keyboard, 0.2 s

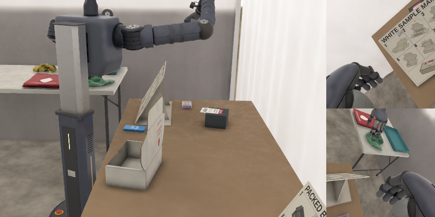R 155 291 2123, -1 100 0, -69 0 72, 42, tips 15 18 124, 21 76 125, 4 75 125, -12 76 122, -28 78 109. L -239 401 2318, 0 100 0, -99 0 11, 71, tips 15 -4 125, 21 -90 125, 4 -90 126, -12 -90 122, -28 -92 108. Base. Camera 1516, 0 33 94, 100 -1 0

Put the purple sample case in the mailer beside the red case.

L> d1 B 29 1 2.8
